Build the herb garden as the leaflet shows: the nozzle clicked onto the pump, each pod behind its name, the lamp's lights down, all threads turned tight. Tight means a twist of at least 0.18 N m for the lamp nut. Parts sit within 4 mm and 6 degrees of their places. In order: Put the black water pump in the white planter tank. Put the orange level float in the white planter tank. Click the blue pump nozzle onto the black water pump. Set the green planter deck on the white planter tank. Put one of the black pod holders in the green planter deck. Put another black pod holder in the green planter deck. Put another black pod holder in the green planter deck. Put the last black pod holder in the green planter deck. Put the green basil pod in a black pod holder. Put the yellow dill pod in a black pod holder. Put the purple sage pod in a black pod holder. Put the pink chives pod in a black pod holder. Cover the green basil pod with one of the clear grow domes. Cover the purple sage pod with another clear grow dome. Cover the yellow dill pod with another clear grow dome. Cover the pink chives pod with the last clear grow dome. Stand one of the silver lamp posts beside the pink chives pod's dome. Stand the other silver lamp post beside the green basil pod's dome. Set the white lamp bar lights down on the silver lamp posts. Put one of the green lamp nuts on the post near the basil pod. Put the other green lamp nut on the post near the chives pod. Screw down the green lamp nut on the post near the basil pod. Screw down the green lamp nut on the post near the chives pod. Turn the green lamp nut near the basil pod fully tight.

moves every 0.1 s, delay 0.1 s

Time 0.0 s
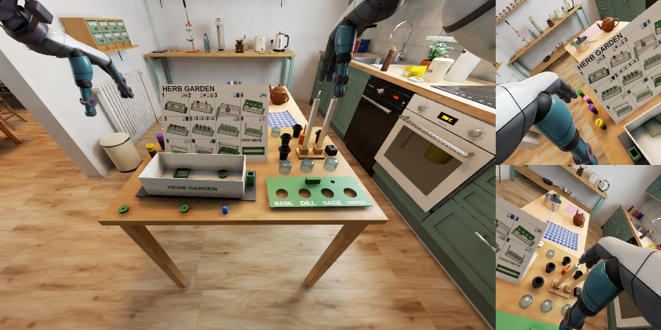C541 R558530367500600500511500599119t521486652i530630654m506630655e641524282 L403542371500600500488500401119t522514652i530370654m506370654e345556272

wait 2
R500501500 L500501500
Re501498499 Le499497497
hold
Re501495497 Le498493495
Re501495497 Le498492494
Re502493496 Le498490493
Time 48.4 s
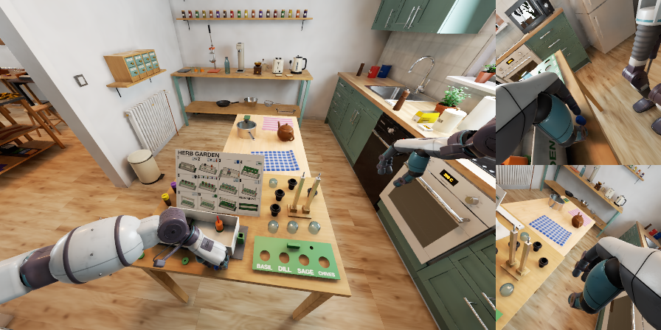C541 R619593344500600500493500600035t521530653i534585655m509586654e674543216 L472673306500600501401499517011t522464653i523419655m509446593e350600261

Lt500496500i500505500
Lt500496500i500505500
Lt500496500i501505500
Lt500497499i501503499
Lt500492497i501508497m500500497
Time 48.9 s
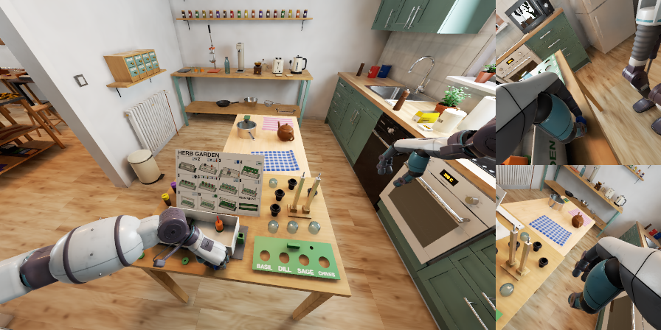C541 R619593344500600500493500600035t521530653i534585655m509586654e674543216 L472673306500600501401499517004t522459654i524424656m509446593e350600261

Lt501487495i502513495m500501496
L500495500t501487496m500500496
L500486500t502487496i502513496m500500496
L498474501m500500496
L496462501m500500496
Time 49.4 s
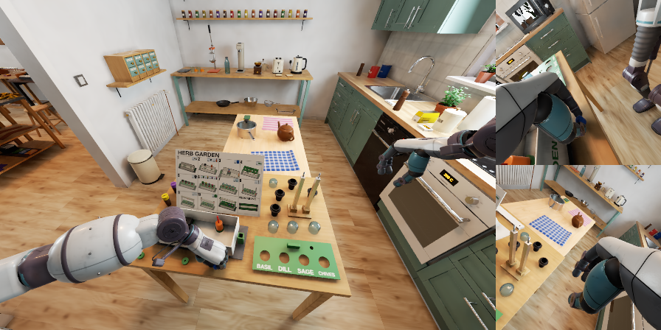C541 R619593344500600500493500600035t521530653i534585655m509586654e674543216 L472669306499600501401499517002t521458653i524426654m509446587e349597262

L490456507500501500500m500500496
L483456515500502500500
L476462523499504500500m500500496
L472470530499505500500
L469478536499506500500
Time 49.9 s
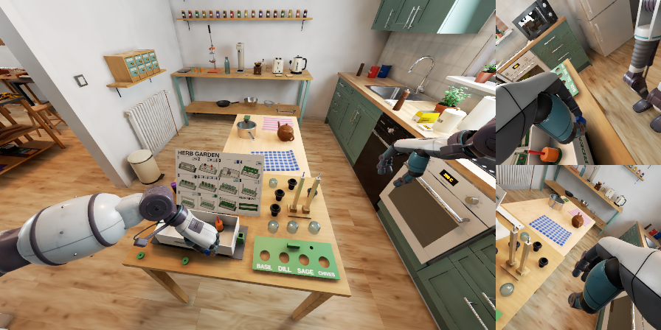C541 R619593344500600500493500600035t521530653i534585655m509586654e674543216 L465649312500600501402499520002t521458653i524426655m509446582e345587264

L467484539500507500500m500499498
L466491540500508501500
L466496541500508501500e504498512
L467503541500507501500
L467510541500507501500
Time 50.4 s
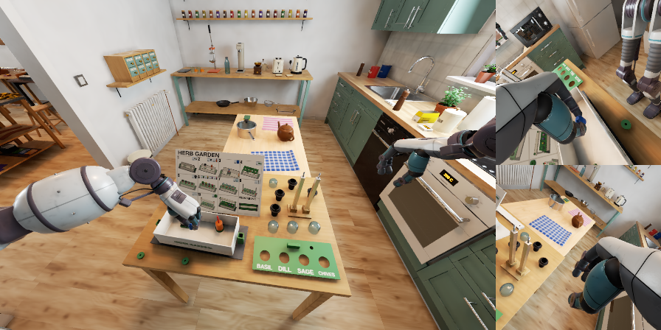C541 R619593344500600500493500600035t521530653i534585655m509586654e674543216 L446641334500600501406500534003t521458653i524426655m509445579e345582269

L471518537500506501500
L476526531500505501500
L485529521500504501500
R500500500 L493527509
L499518502
